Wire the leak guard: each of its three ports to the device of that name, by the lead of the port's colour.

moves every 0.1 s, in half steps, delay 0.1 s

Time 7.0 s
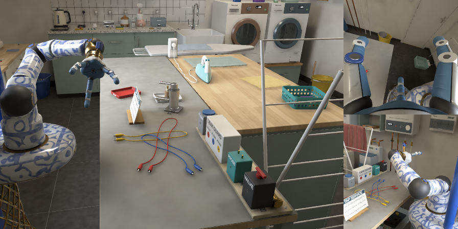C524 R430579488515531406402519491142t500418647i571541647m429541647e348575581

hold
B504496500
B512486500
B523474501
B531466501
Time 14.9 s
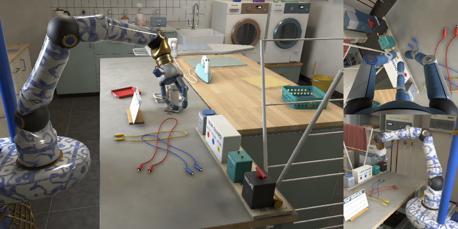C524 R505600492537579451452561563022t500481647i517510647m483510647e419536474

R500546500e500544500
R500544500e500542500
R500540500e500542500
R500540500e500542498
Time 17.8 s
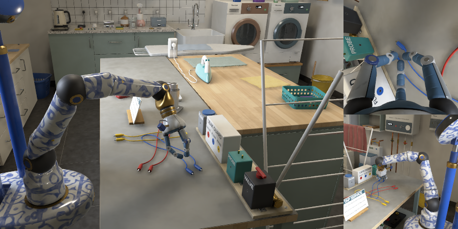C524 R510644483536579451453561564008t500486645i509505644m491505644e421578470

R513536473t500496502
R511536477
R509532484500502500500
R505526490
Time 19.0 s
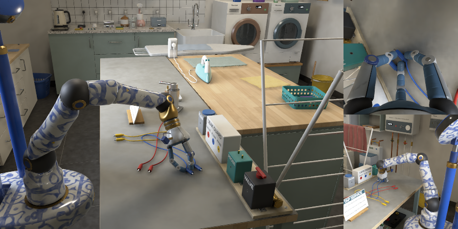C524 R512652478535579450454561565019t500482647i515509647m485509647e423580469

R498508502
hold
hold
hold
Ri484492494m517492494
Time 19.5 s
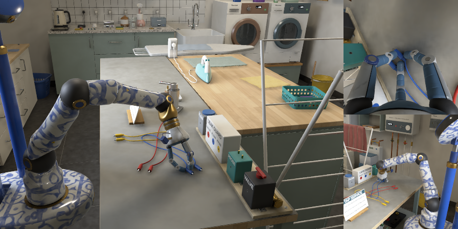C524 R512652479535579450454561565018t500482647i515508646m485508646e423580469

hold
hold
Ri489498496
Ri489501497
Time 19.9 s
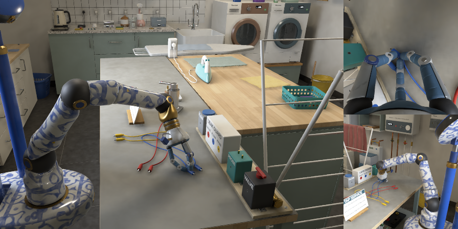C524 R512653479535579450454561565008t500482647i509501645m492502645e424580469

hold
Ri490501496m510498495
hold
hold
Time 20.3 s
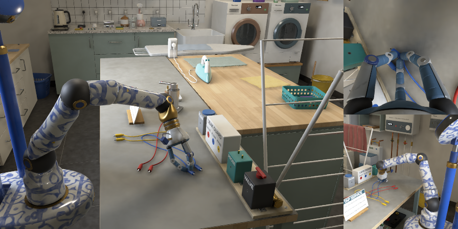C524 R512653479535579450454561565008t500482647i509502646m491502646e424580469

R498490504
R498478508e494498498
R497468518500488500500
R499466524498476498500
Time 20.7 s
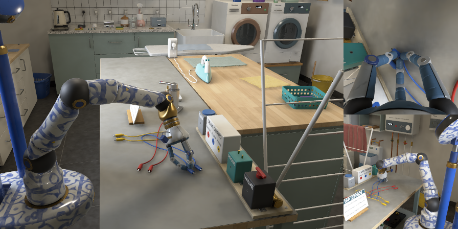C524 R511650480536579451454561564008t500482647i509502646m492502646e422579469

R500466530498462498500
R504470532498452496500
R506474534498446496500
R508476536498444496500
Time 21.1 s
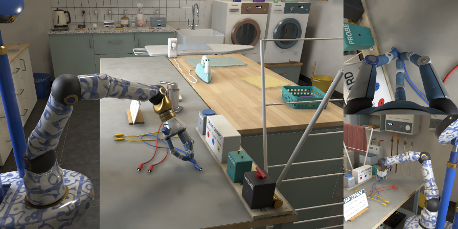C524 R512643486550578462438563548008t500482647i509502646m492502646e413574468

R512480539498446496500e471492476
R516484539498446494500e482500469
R518490537500446494500
R520492535500446494500
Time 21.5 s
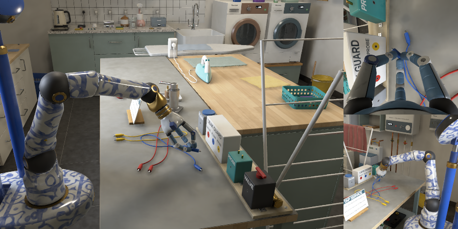C524 R515640494562576480428565523008t500482647i509502646m492502646e410574464

R524496533500446494500
R528502532502448496500
R529506524502458496500
R527508515502470496500
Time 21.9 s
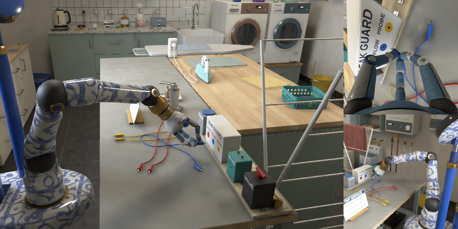C524 R521640503567574508426567492008t500482647i509502646m492502646e414580452

R516506509500484498500
hold
R500500500
hold
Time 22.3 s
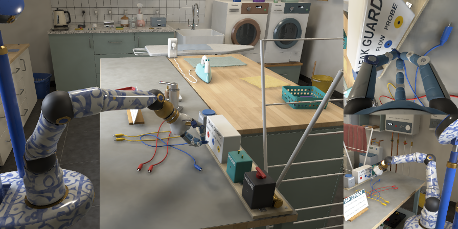C524 R524641505566573514428568484008t500482647i509502646m492502646e416583449

R502500500
R512498501500498502500
R522496501500498504500
R522500501500500504500
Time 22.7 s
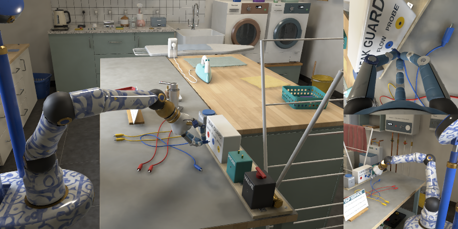C524 R526640505565574515428567484008t500482647i509502646m492502646e419585449

R514502505
R510504505
R510502505
R508500504
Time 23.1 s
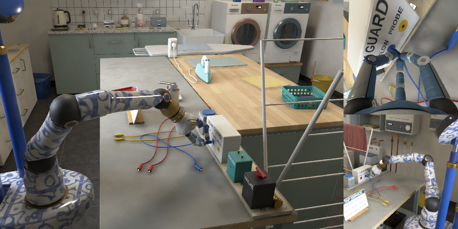C524 R528641506565575515427566484007t500482647i508503646m492503646e421586450

hold
hold
hold
R504498502
R506498504
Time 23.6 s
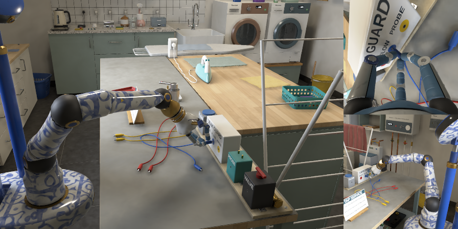C524 R529641506565575515427566484008t500482647i508504646m492504646e422586450

R510496505i491497495
R516496505
R522496503
R526498505
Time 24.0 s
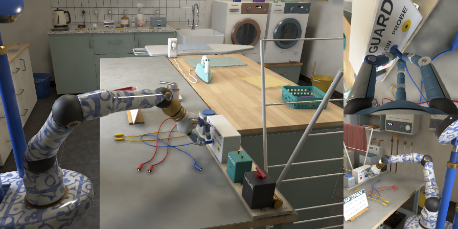C524 R530640507564575515427566484011t500482647i508508646m492507646e424587451

R528498505
R530498506
R526502505
R522506505
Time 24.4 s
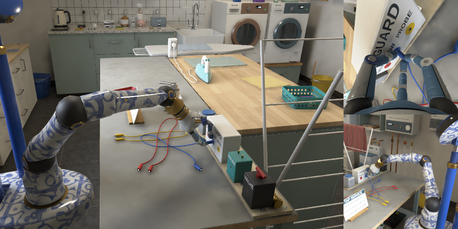C524 R532639507564576514426566484017t500482647i509513647m492513647e426588452

R518508503
hold
hold
R508508500i495494497m505494497
R496510498i499500500m501500500
